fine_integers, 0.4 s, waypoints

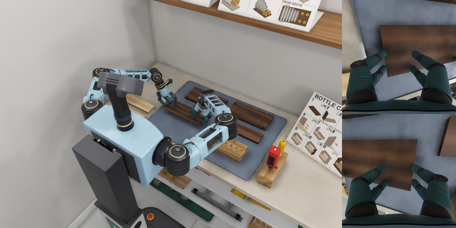R 566 -7 66, 12 29 -95, 5 -96 -29, 50, tips 19 -33 131, 19 33 131, -19 35 131, -19 -33 131. L 564 209 65, 12 -30 -95, -5 -96 29, 49, tips 19 33 131, 19 -33 131, -19 -35 131, -19 33 131. Base. Camera -424 -671 1291, 53 47 -71, 60 -79 -8
56589,-702,6553,-28401,-392,-1852,4975,1856,-3336,13081,1857,3259,13091,-1857,3468,13120,-1857,-3283,13086,56440,20856,6515,28363,-446,1803,4937,1880,3274,13129,1857,-3283,13130,-1857,-3473,13074,-1857,3268,13090,0,0,0

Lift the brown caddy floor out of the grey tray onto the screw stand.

54764,3,4465,-28226,-280,-1812,5029,1856,-3353,13083,1857,3267,13082,-1857,-132,12020,-1857,-3290,13090,54642,20178,4410,28214,-336,1742,4967,1879,3309,13161,1857,-3264,13123,-1857,127,11973,-1857,3289,13080,-17,-10,-2
